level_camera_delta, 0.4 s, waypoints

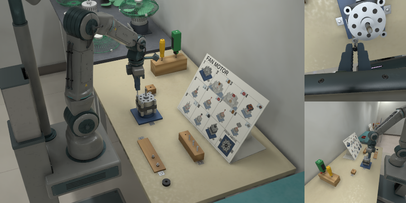R -76 961 1432, 0 100 0, 24 0 -97, 8. Base. Camera 1112, -1 59 81, 100 1 0

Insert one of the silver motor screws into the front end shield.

R499528500500500500492 B500500500
